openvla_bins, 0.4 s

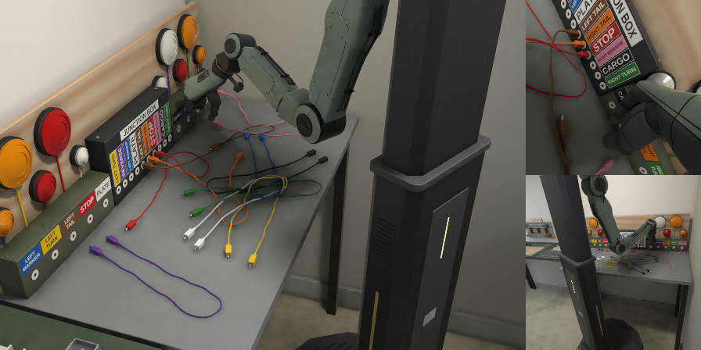R -175 -173 1774, 3 64 76, -100 7 -2, 10, tips 19 35 149, 21 77 150, 8 52 89, -13 49 80. Base. Camera 880, -1 -84 -54

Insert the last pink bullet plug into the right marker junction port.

135 121 143 147 85 107 22 128 128 128 128 128 128 128 128 128 128 128 128 128 128 128
